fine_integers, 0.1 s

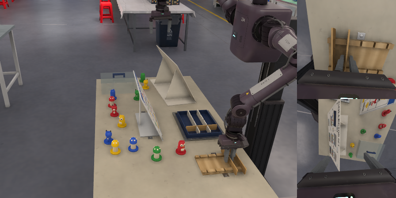R 497 -339 414, 0 0 -100, 95 31 0, 110. L 274 438 28, 0 0 -100, 100 6 0, 16. Base. Camera 755 1404 840, -10 -88 -46, -99 10 3
49662,-33903,41404,-18483,-25403,19,11000,27441,43787,2810,-21534,-22819,27,1605,0,0,0

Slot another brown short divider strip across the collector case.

49583,-33937,41431,-18486,-25403,12,11000,27381,43727,2606,-21546,-22834,3,22,-2,-1,0
